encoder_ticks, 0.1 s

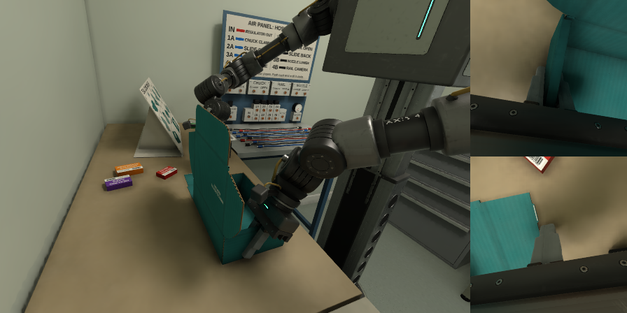R joints 40 39 -61 87 -64 -45 122, 514 -308 25, 26 -4 -96, -13 -99 0, 0. L joints 61 15 -104 78 -37 -45 128, 577 87 23, 50 -7 -87, -14 -99 0, 13. Torso joints 930. Base. Camera 812 351 394, -52 -75 -41, -84 53 10
2500,2493,1358,3042,1316,1530,3438,0,2743,2219,864,2934,1623,1541,3510,13,930,0,0,2048

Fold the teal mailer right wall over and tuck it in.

2496,2490,1354,3025,1338,1534,3417,3,2737,2216,849,2924,1655,1535,3495,13,929,0,0,2048
